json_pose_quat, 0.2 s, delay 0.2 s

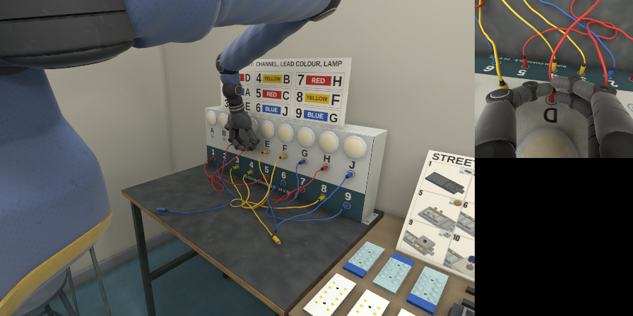R 928 -169 162, 25 -13 -96, 40 92 -2, 0, tips 0 -13 160, 15 5 159, -15 12 162. Base. Camera -148 -495 511, 89 30 -33, 32 -95 -1
{"arm": {"position": [0.928, -0.169, 0.162], "rotation": [0.139, 0.201, 0.969, -0.039], "gripper": 0.000, "thumb": [0.000, -0.013, 0.160], "index": [0.015, 0.005, 0.159], "middle": [-0.015, 0.012, 0.162]}, "base": [0.000, 0.000, 0.000]}

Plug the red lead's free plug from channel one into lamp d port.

{"arm": {"position": [0.935, -0.172, 0.162], "rotation": [0.145, 0.200, 0.968, -0.041], "thumb": [0.000, 0.005, 0.147], "index": [0.015, -0.005, 0.153], "middle": [-0.015, -0.006, 0.152]}}
